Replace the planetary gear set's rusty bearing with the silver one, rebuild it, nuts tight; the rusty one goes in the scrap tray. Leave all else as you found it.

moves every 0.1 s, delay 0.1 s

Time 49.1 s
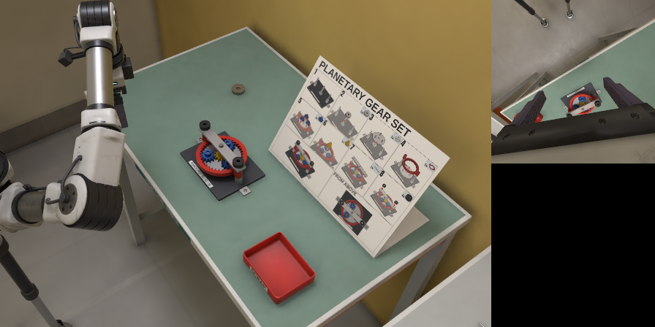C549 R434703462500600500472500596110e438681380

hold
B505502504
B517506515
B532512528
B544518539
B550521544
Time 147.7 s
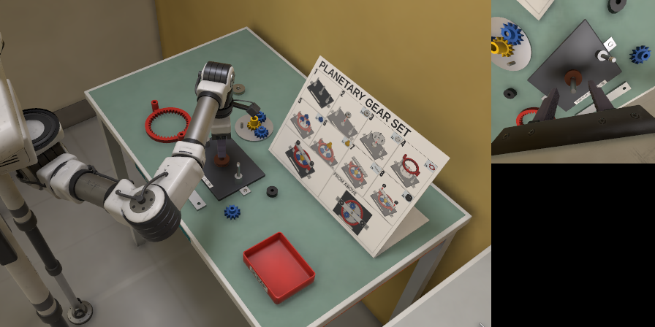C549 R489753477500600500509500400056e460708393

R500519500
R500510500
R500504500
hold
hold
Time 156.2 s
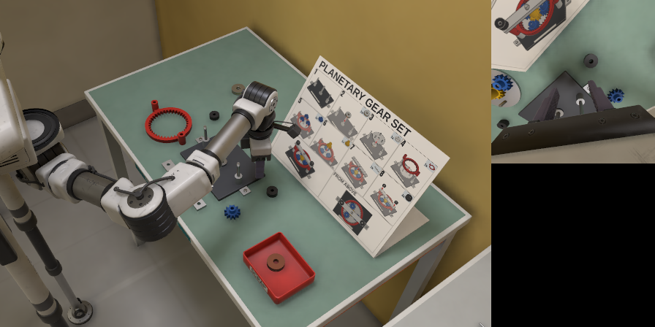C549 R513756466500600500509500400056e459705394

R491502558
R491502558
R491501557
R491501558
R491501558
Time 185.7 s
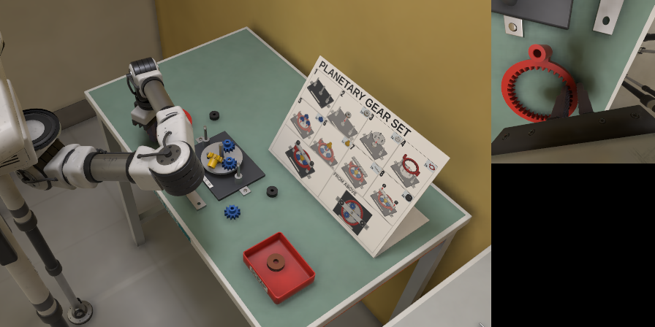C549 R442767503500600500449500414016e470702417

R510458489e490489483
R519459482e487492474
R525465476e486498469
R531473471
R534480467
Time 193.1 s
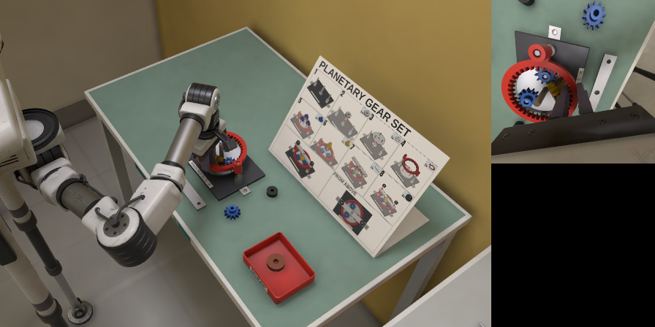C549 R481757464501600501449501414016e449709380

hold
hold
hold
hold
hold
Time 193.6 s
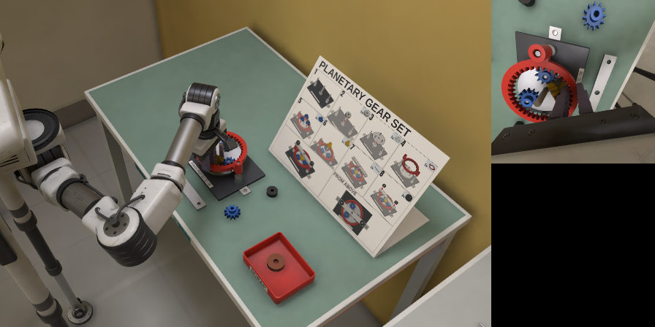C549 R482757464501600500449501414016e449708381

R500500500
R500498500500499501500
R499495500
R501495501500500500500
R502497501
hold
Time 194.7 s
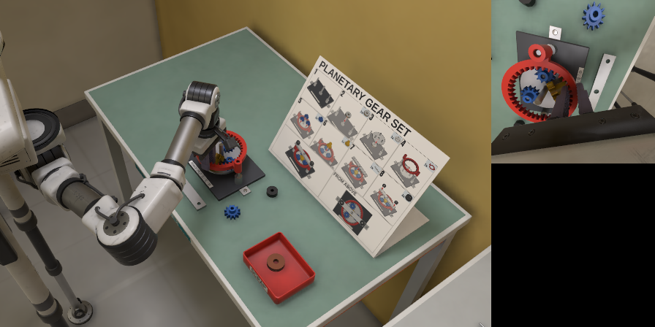C549 R481756464500600500449500414016e449708381

R501500501
R500500498
R500500497
R500500499
R500500501
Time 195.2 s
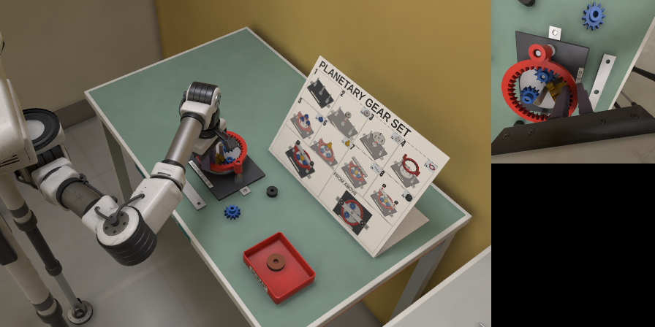C549 R481756464500600500449500414016e449708381

hold
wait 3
R500500500
R500502500
R500505500
R500507500
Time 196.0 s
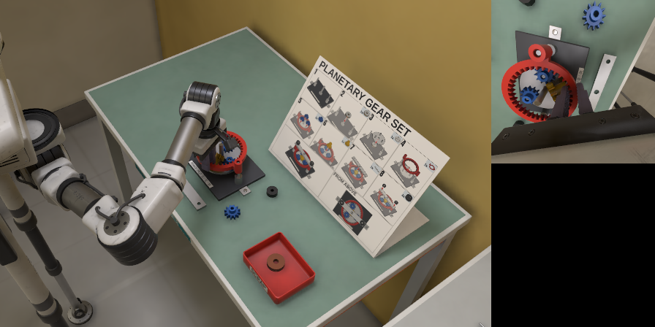C549 R481756464500600500449500414016e449708381

R500507500
R500508500
R500500500
hold
hold
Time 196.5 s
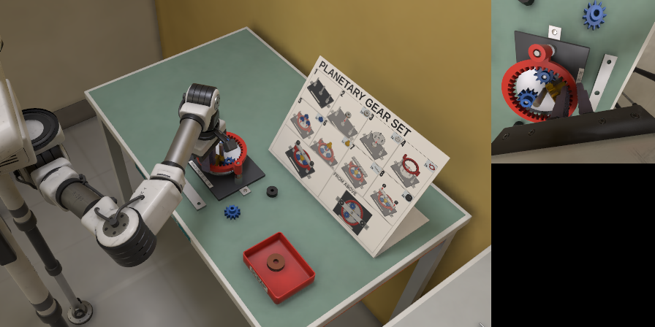C549 R481757464500600500449500414016e449708381

hold
hold
hold
R500499501
R500498501
hold
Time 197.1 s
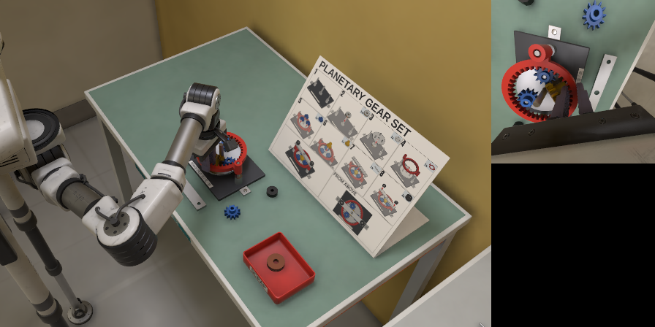C549 R481757464500600500449500414016e449708381

R500499500
hold
hold
hold
R501500500
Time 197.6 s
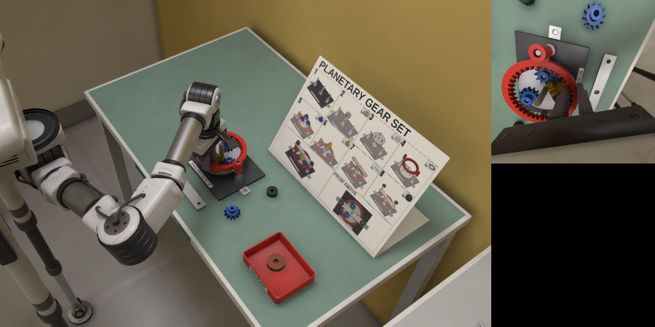C549 R481756464500600500449500414016e449708381

R501501500
R500504500
R500506500
R500507500
R501509501
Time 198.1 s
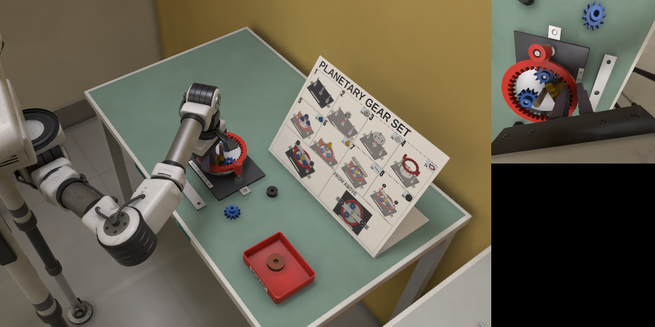C549 R481757464500600500449500414016e449708381

R501500500
hold
R500500501
hold
hold
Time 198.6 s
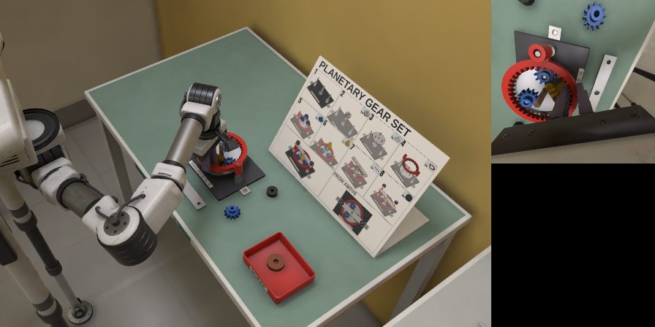C549 R482757464500600500449500414016e449708381

hold
hold
R501499500
R501498501
R502498501
R503500501
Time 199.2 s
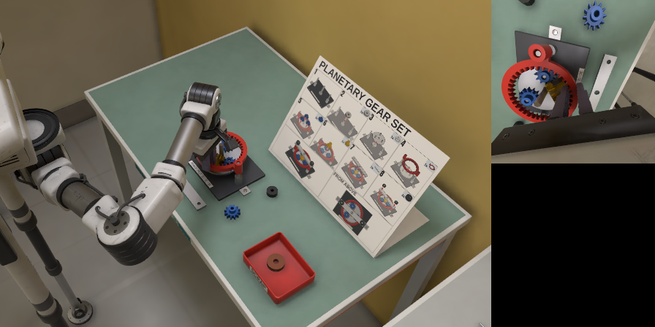C549 R482757464500600500449500414016e449708381

R501500500
R498500500
R497500500
R499501501
R501501503
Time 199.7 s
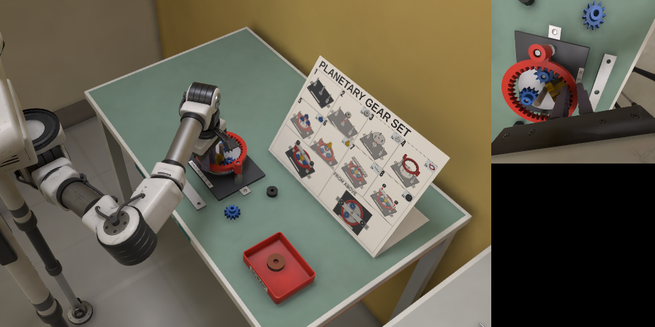C549 R481757464500600500449500414016e449708381

R501501502
R501501499
R501502497
R501502498
R500501501
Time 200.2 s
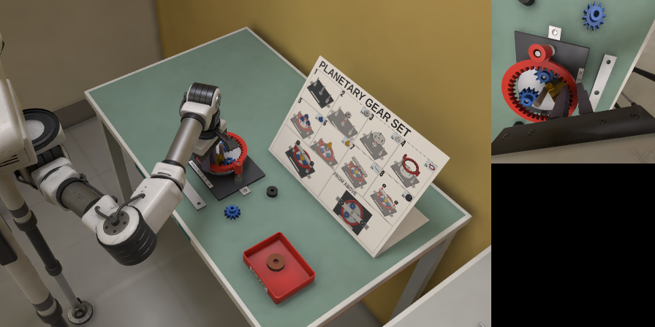C549 R481757464500600500449500414016e449708381

hold
hold
R500502501
hold
R500505501
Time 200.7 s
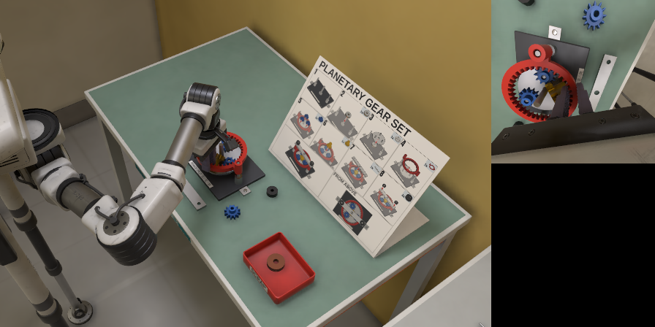C549 R481757464500600500449500414016e449708381

R501507501
R501508501
R501510501
R501500501
hold
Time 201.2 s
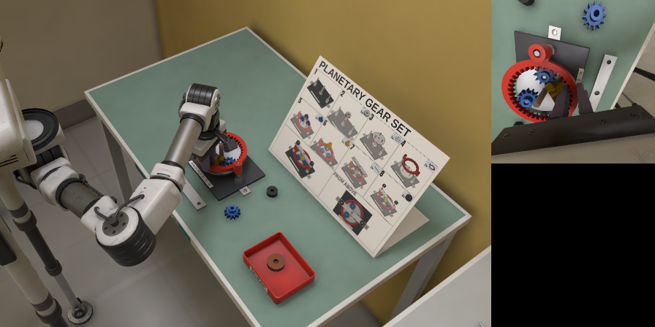C549 R481757464501600501449501414016e449708381

hold
hold
hold
hold
R500500501
R500498501
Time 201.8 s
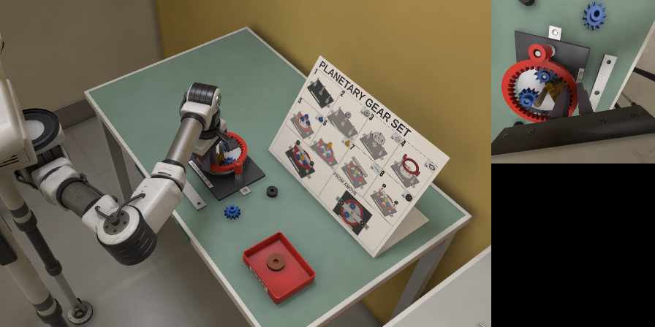C549 R482757464500600500449500414016e449708381

R501498501
R503499501
hold
R500500500
R498500500
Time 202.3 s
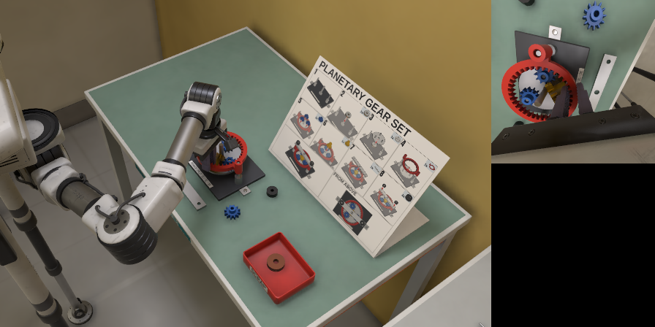C549 R482756464500600500449500414016e449707381

R497500500
R499500502
R501500503
R501501501
R501501498
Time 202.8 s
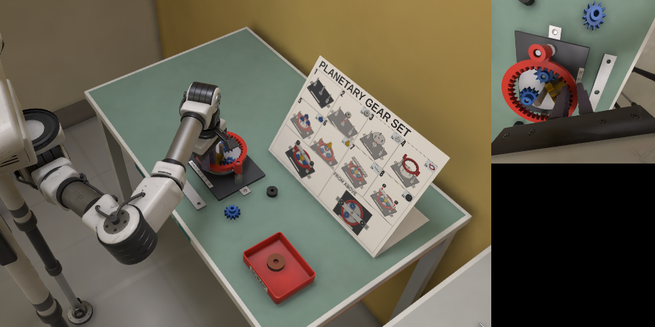C549 R481756464500600500449500414016e449707381

R501501497
R500501499
R500501501
R500501502
hold
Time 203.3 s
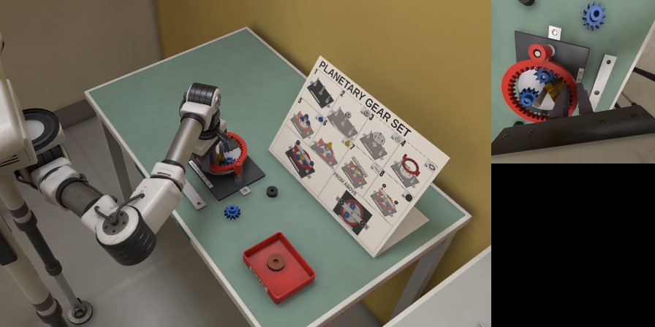C549 R481757464500600500449500414016e449707381

hold
hold
R501503501
R501505501
R501507501
R500509501
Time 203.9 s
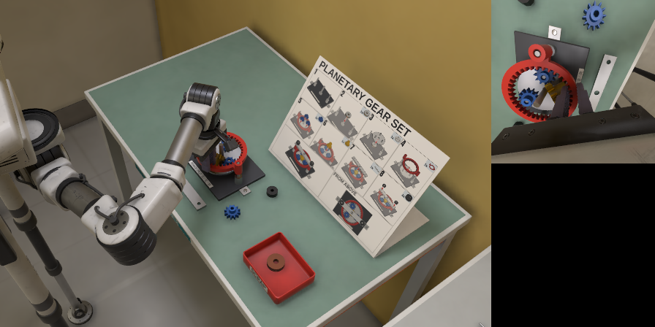C549 R481757464500600500449500414016e449707381

R501500500
R501500501
hold
hold
hold
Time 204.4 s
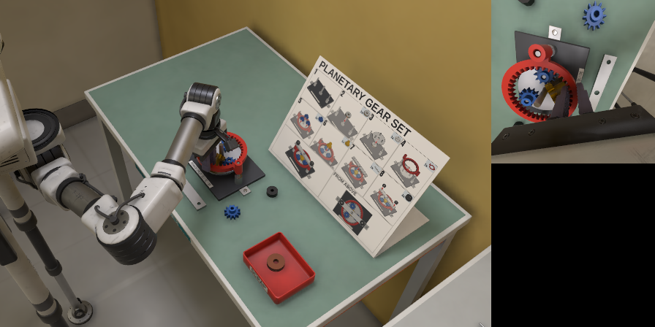C549 R482757464500600500449500414016e449707381

hold
hold
R500499501
R500498501
hold
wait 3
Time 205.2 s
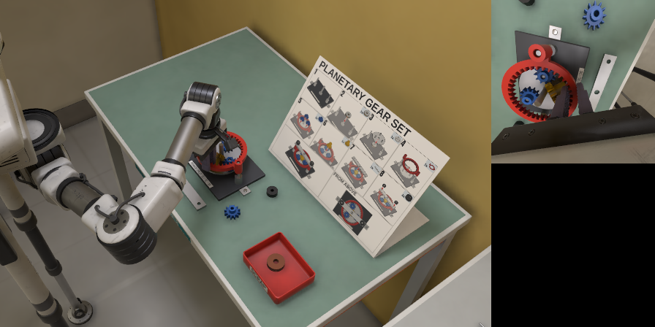C549 R482756464500600500449500414016e449707381

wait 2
R501500501
R501502501
R501504501
R501507501
R501508501
R501500501
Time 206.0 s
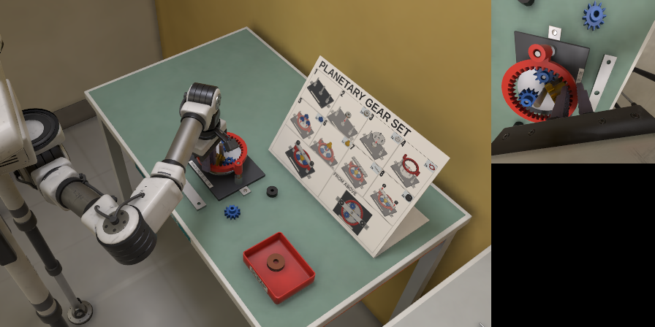C549 R482757464500600500449500414016e449707381

hold
hold
hold
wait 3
R501499501
R501498502
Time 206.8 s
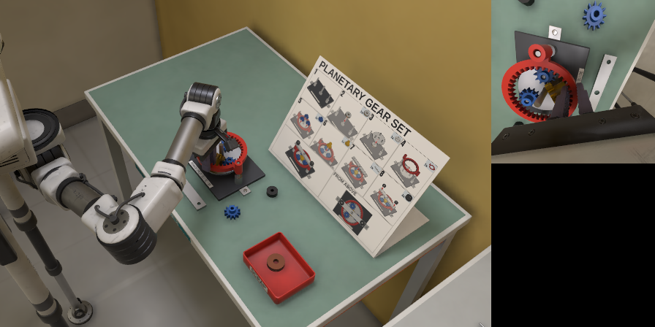C549 R482757464500600500449500414016e449707381

R502498502
R504499502
R503499501
R500499501
R498500501
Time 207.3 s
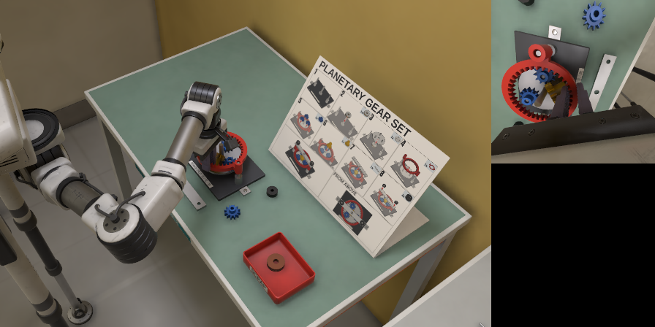C549 R482756464499600500449499414016e449707381

R498500502
R500500503
R502500503500500500500
R502501501
R501501498
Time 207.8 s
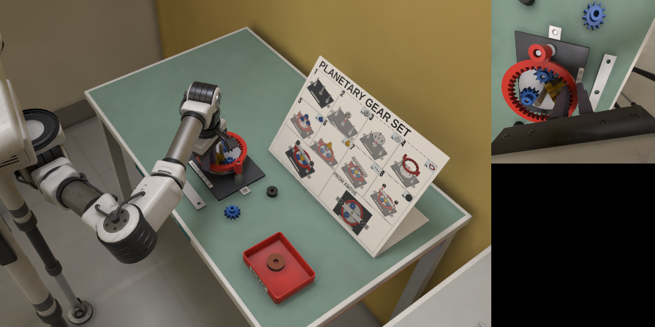C549 R481756464500600499449499414016e449707381

hold
R501502501
R501501502
hold
hold
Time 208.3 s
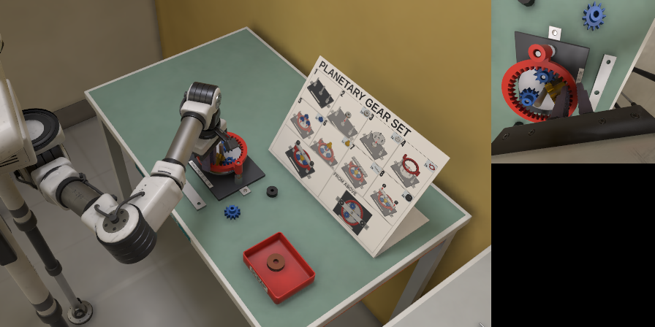C549 R482757464500600499449499414016e449707381

R501503502
R501505502
R501507502
R501509502
R501511502
R501500501
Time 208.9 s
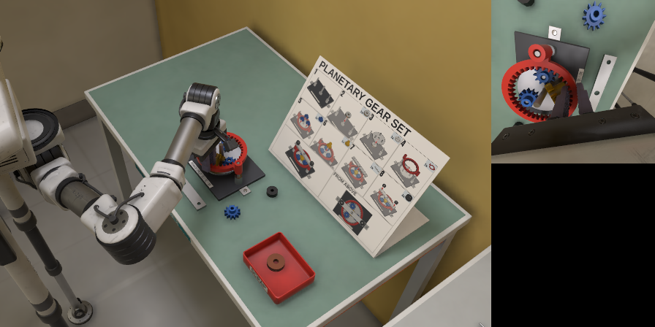C549 R482757464501600500449500414016e449707381

hold
hold
hold
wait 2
R501500502
R501498502
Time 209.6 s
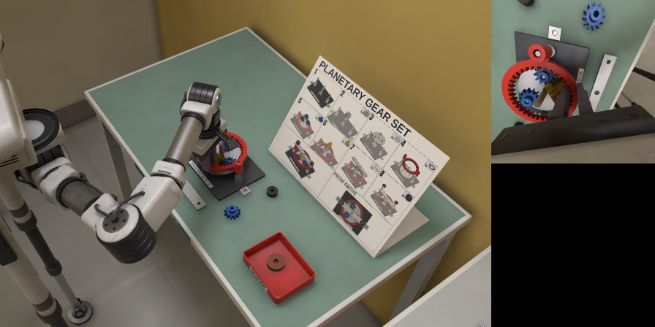C549 R482757464500600500449500414016e449706381

hold
R503498502
hold
R501499501
R499499501
